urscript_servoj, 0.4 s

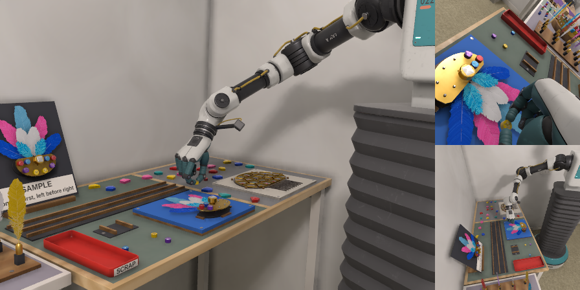R joints -27 71 92 99 -33 -47, 324 -506 62, 0 0 -100, 87 49 0, 3, tips 17 33 107, 18 58 108, 7 44 67, -10 42 60, -21 40 55. Torso joints 452. Base. Camera 843 558 391, -48 -86 -18, -88 48 4
servoj([-0.4785, 1.2313, 1.6064, 1.7280, -0.5790, -0.8290])
rq_move(247)
set_thumb([0.017, 0.033, 0.107])
set_index([0.018, 0.058, 0.108])
set_middle([0.007, 0.044, 0.067])
set_ring([-0.010, 0.042, 0.060])
set_little([-0.021, 0.040, 0.055])
set_torso([0.452])
set_base([0.000, 0.000, 0.0000])

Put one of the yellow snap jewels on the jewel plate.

servoj([-0.5084, 1.0962, 1.8765, 1.3121, -0.6257, -0.5525])
rq_move(254)
set_thumb([0.018, 0.036, 0.106])
set_index([0.018, 0.055, 0.106])
set_little([-0.021, 0.040, 0.054])
set_base([0.000, 0.000, 0.0002])
